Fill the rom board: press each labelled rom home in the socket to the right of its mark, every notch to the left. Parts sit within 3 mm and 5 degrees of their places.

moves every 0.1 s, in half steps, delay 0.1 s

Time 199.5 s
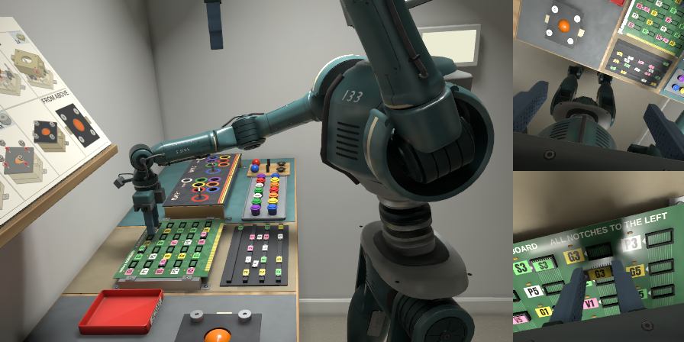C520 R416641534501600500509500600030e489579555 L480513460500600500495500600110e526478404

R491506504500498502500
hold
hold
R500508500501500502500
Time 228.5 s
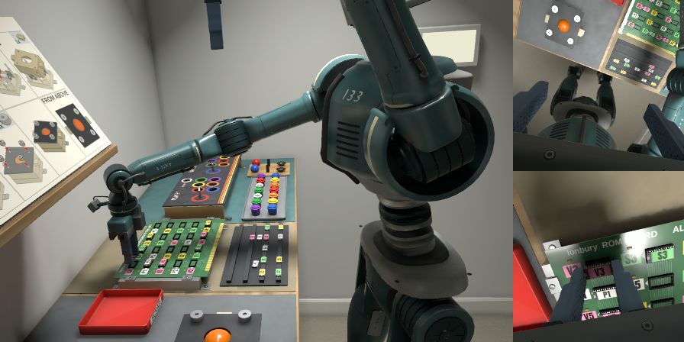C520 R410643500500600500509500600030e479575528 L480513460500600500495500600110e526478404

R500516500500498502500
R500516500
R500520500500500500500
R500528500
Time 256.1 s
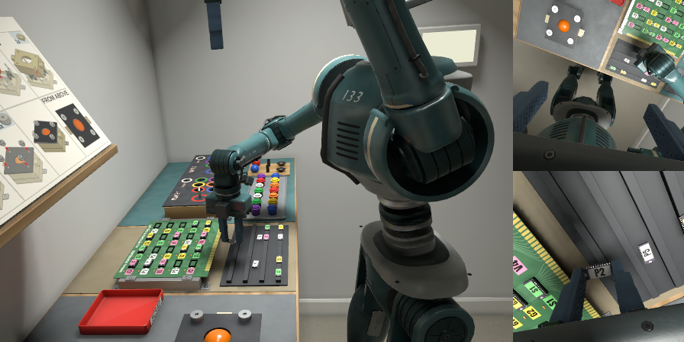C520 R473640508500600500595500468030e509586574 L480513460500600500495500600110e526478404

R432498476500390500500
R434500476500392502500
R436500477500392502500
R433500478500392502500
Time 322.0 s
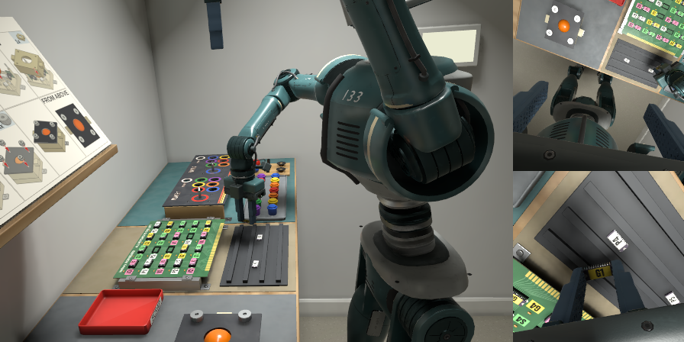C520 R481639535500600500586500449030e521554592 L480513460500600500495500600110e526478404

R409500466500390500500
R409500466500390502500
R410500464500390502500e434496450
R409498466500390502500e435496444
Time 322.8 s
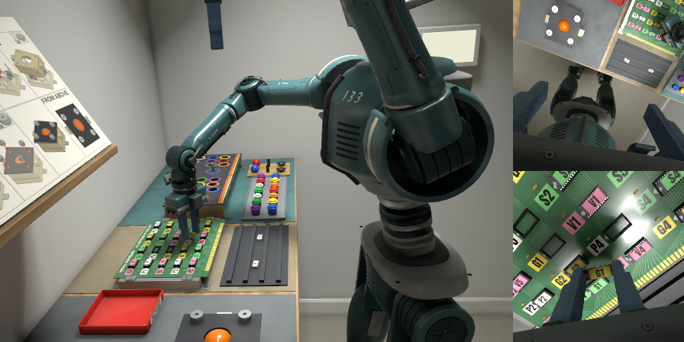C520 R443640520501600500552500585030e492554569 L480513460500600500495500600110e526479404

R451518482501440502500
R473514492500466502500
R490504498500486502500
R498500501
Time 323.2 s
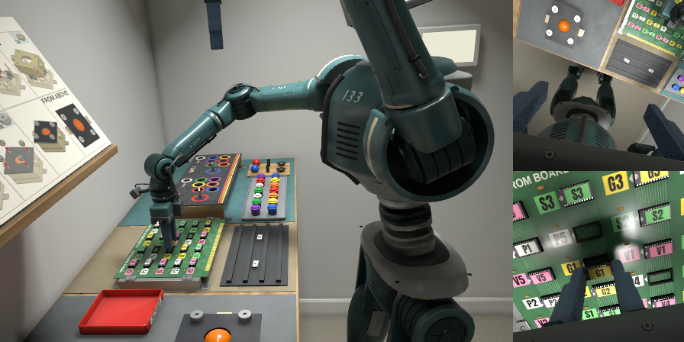C520 R432643516500600500510500600030e486557560 L480513460500600500495500600110e526479404

hold
hold
R500506500
R498514501502502499500
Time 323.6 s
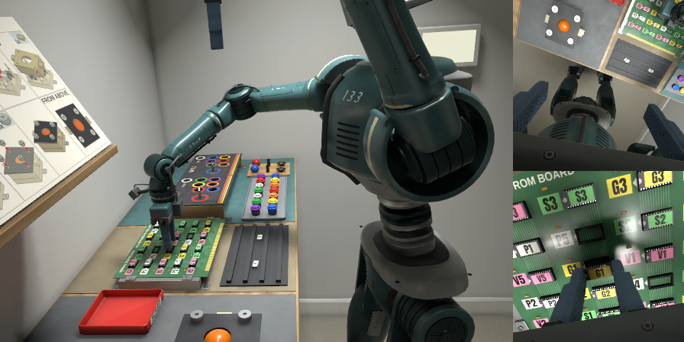C520 R432643516500600500508500600030e486557560 L480513460500600500495500600110e526479404

R498516501
R498516500
R500520500
R500526502
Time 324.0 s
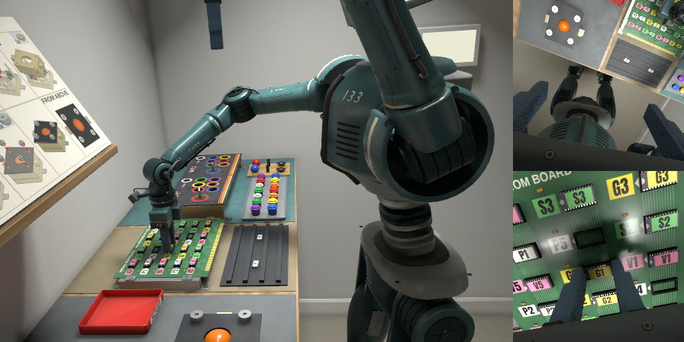C520 R431645516500600501509499600030e485559559 L480513460500600500495500600110e526479404

R500530502
R500524502
R500512502
R500498502
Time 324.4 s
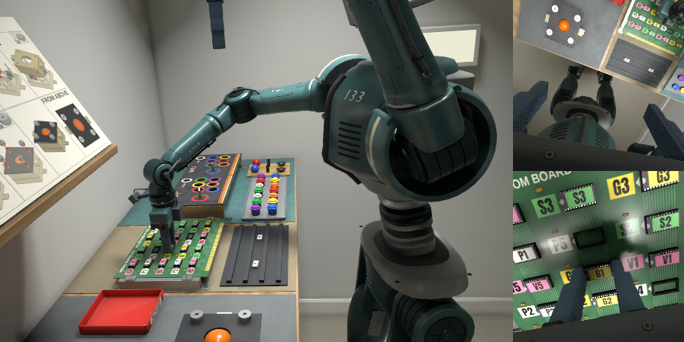C520 R432646516500600501509499600030e485559558 L481513460500600500495500600110e526478404

R500494502
hold
hold
hold
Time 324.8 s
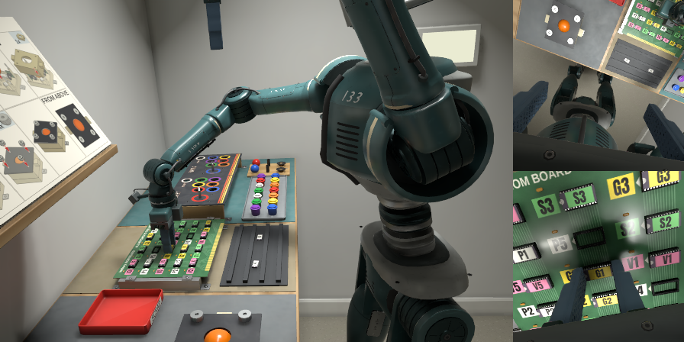C520 R432646516500600501509499600030e485559559 L480513460500600500495500600110e526479404

R500492502500500500512
hold
hold
hold
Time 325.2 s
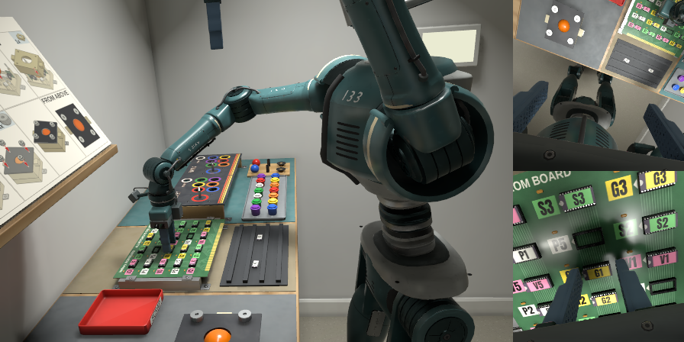C520 R431645516500600501509499600042e485559559 L480513460500600500495500600110e526479404

hold
R500492498
R504480499
R535478510
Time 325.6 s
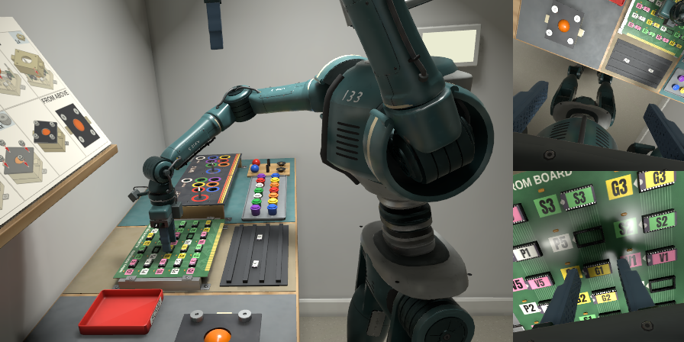C520 R432644516500600501509499600042e485558559 L480513460500600500495500600110e526479404

R569484522
R596492529
R608496529
R610500532e562484568
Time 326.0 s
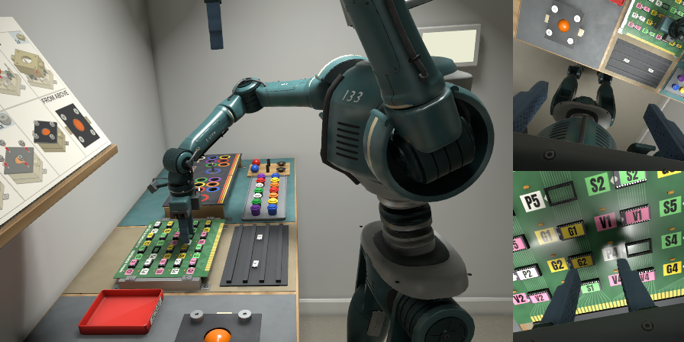C520 R447640521500600501509499600042e492555569 L480513460500600500495500600110e526479404

R612500532500498500500e565486563
R612502532
R610502530
R612506530
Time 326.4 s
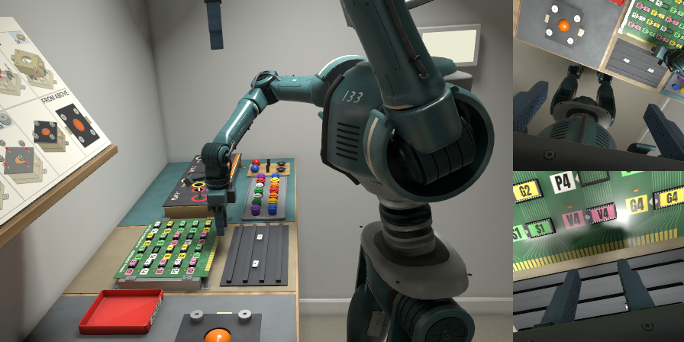C520 R470640528499600500508500600042e505553583 L480513460500600500495500600110e526479404

R606510529
R589520525
R561526518
R531520509
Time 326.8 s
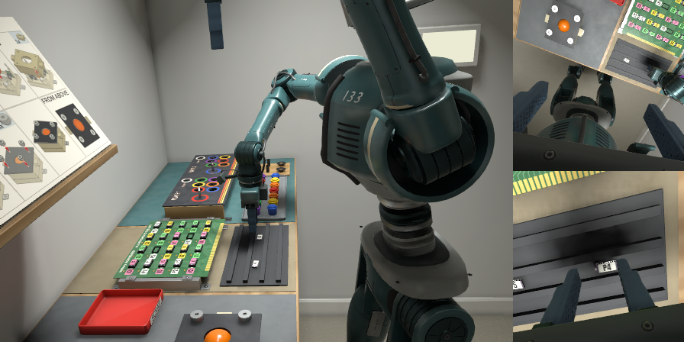C520 R490643533499600500508500600042e521554592 L480513460500600500495500600110e526479404

hold
hold
R500500500
R500502500
R500520502498502500500
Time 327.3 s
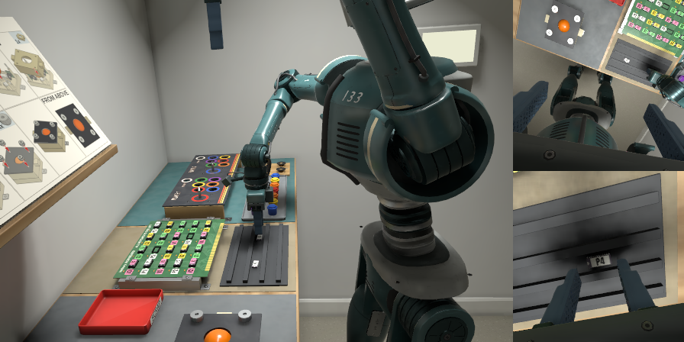C520 R492645534500600500508500600042e523554593 L480513460500600500495500600110e526479404

R500540502498506500500
R500536502
R500522500
hold
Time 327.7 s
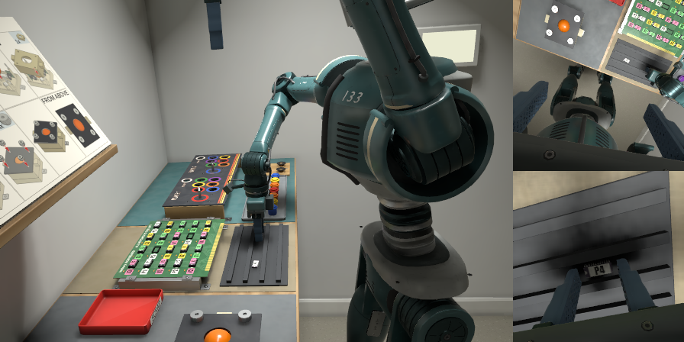C520 R492651534500600499511501599042e522556592 L480513460500600500495500600110e526479404

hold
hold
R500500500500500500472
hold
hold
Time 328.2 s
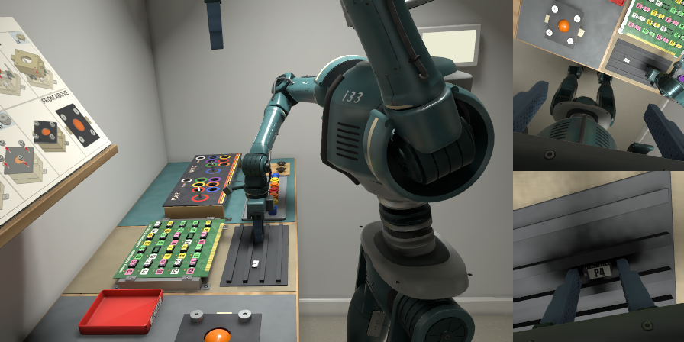C520 R492652534500600499511501599038e521557592 L480513460500600500495500600110e526479404

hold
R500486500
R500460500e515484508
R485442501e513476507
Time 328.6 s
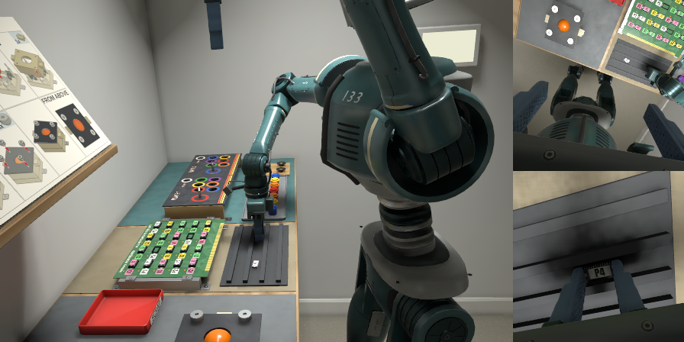C520 R492651534500600499511501599030e522556592 L480513460500600500495500600110e526479404

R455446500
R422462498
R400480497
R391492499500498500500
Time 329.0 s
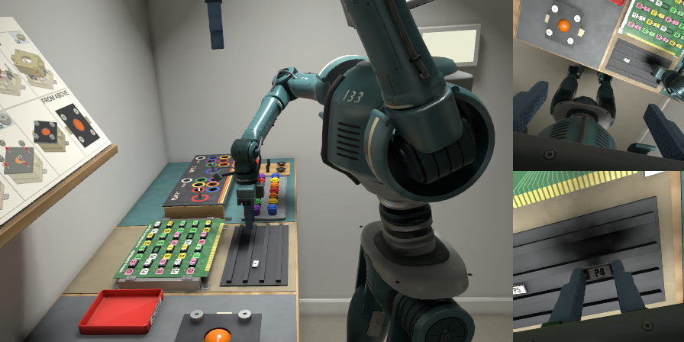C520 R484640534500600500511500599031e520553592 L480513460500600500495500600110e526479404

R387496498
R387500498e434494458
R387504498
R398508499501498502500
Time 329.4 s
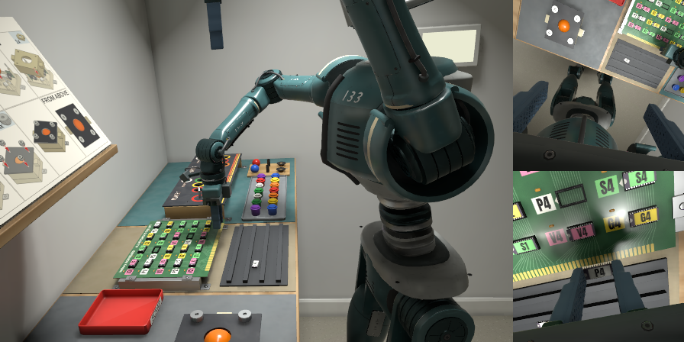C520 R461640534501600500510500600030e507552584 L480513460500600500495500600110e526479404

R422516498
R452518501
R479510501
hold
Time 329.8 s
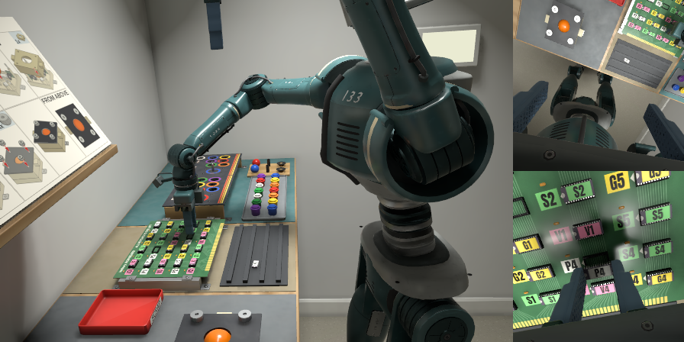C520 R444642533500600500509500600030e497554575 L480513460500600500495500600110e526479404

hold
hold
R500508500
R500514500500498500500
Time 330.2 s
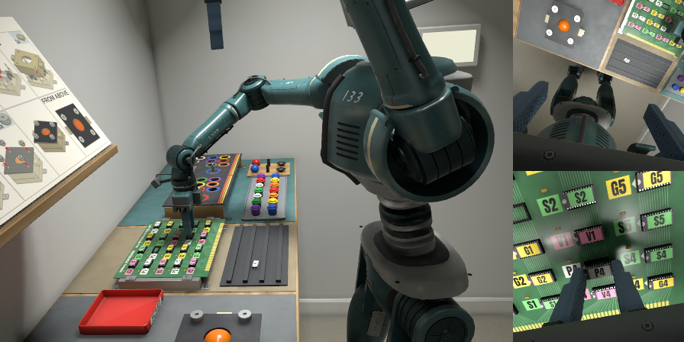C520 R443643533500600500509500600030e497554575 L480513460500600500495500600110e526479404

R500516498
R500514500
R500520500
R500528502
